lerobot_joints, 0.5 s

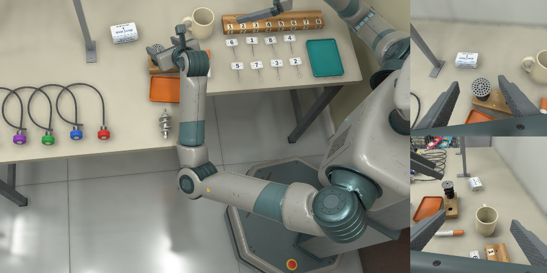R joints 18 46 2 135 -123 80 18, 587 -307 227, 74 37 -57, 39 -92 -9, 128. L joints 49 7 -40 102 -155 88 21, 736 -47 185, 64 -36 -68, -50 -86 -1, 77. Torso joints 686. Camera 328 594 1376, 10 -35 -93, -86 -50 9
{"right_j1.pos": 17.6, "right_j2.pos": 46.1, "right_j3.pos": 2.0, "right_j4.pos": 135.0, "right_j5.pos": -123.4, "right_j6.pos": 80.2, "right_j7.pos": 18.2, "right_grip.pos": 100, "left_j1.pos": 49.1, "left_j2.pos": 6.6, "left_j3.pos": -40.1, "left_j4.pos": 102.2, "left_j5.pos": -155.2, "left_j6.pos": 87.8, "left_j7.pos": 21.2, "left_grip.pos": 60, "t1.pos": 685.9}

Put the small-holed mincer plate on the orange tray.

{"right_j1.pos": 17.6, "right_j2.pos": 46.1, "right_j3.pos": 2.0, "right_j4.pos": 134.9, "right_j5.pos": -123.4, "right_j6.pos": 80.1, "right_j7.pos": 18.2, "right_grip.pos": 100, "left_j1.pos": 48.1, "left_j2.pos": 5.8, "left_j3.pos": -39.8, "left_j4.pos": 100.7, "left_j5.pos": -156.5, "left_j6.pos": 86.1, "left_j7.pos": 20.7, "left_grip.pos": 60, "t1.pos": 685.8}
